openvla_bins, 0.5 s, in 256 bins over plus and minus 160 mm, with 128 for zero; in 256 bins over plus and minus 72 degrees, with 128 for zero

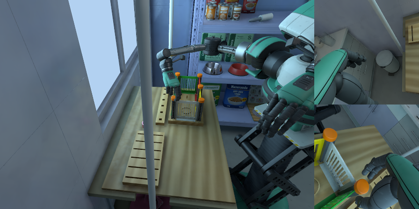R 92 -46 1024, 4 79 61, 37 56 -74, 44, tips 14 17 125, 24 76 126, 6 76 126, -10 41 60, -21 40 54. L 320 42 508, 1 81 59, 90 -27 35, 96, tips 15 12 123, 21 -106 124, 4 -106 125, -13 -107 122, -28 -104 102. Base. Camera 754, -1 -81 -59

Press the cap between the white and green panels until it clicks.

137 134 106 124 127 129 124 128 128 128 128 128 128 128 128 128 128 128 131 128 128 129 128 128 128 128 128 128 255 128 128 128 128 128 128 128 128 128 128 128 128 128 128 128 128 128 128
